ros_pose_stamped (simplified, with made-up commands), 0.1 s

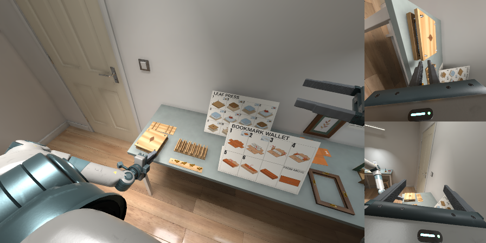R 658 -59 575, 11 99 -10, 99 -11 1, 128. L 462 459 66, 88 16 -46, 44 11 89, 16. Base. Camera 123 46 833, 60 39 -70, 54 -84 0
right_pose: {position: {x: 0.6581, y: -0.0593, z: 0.5749}, orientation: {x: -0.550, y: -0.497, z: -0.500, w: 0.447}}
right_gripper: {position: 0.1280}
left_pose: {position: {x: 0.4616, y: 0.4585, z: 0.0661}, orientation: {x: 0.538, y: 0.662, z: 0.396, w: 0.340}}
left_gripper: {position: 0.0164}
base: {forward: 0.0000, left: 0.0000, turn_left: 0.000}

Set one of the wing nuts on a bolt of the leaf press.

right_pose: {position: {x: 0.6585, y: -0.0598, z: 0.5744}, orientation: {x: -0.550, y: -0.497, z: -0.501, w: 0.448}}
left_pose: {position: {x: 0.4726, y: 0.4366, z: 0.0658}, orientation: {x: 0.564, y: 0.704, z: 0.327, w: 0.282}}
left_gripper: {position: 0.0204}
